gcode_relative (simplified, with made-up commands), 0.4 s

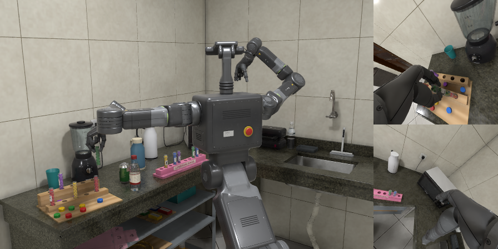R 390 -329 540, 0 0 -100, 100 0 0, 96, tips 15 -12 123, 21 106 124, 4 106 125, -13 107 122, -28 104 102. L 293 546 243, 0 0 -100, -43 -90 0, 13, tips 15 -31 124, 24 -58 125, 6 -60 125, -10 -41 57, -22 -41 51. Base. Camera -1372 790 681, 90 -39 -19, -40 -92 -1

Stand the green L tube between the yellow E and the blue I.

T1 G91 G1 X0.5 Y-0.2 Z-0.2
T2 G91 G1 X37.4 Y-95.7 Z35.9 A0.0 B0.2 C-14.8 S0.0
T2 M100 (ring) 0.3 -1.0 -1.0
T2 M100 (little) -0.4 -0.9 -0.5
